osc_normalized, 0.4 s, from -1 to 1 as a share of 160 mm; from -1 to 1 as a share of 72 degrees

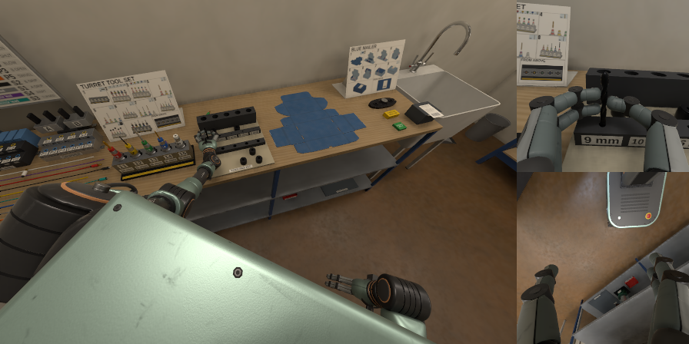R 226 -258 47, 1 0 -100, 1 100 0, 126, tips 0 -75 146, 12 74 147, -12 74 147. L 630 575 77, 76 65 -5, 65 -76 0, 6, tips 0 13 129, 12 -10 130, -12 -10 131. Base. Head 24 57. Camera 116 30 737, 50 23 -84, 41 -91 0

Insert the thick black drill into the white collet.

[0.000, 0.000, 0.000, 0.000, 0.000, 0.000, -1.00, 0.000, 0.000, 0.000, 0.000, 0.000, 0.000, 0.000, 0.000, 0.000, 0.002, 0.004, 0.144, 0.000, 0.000, 0.000, 1.00, 0.000, 0.000, 0.000, 0.000, 0.000, 0.000, 0.000, 0.000, 0.000, 0.000, 0.000, 0.000, 0.000, 0.000]
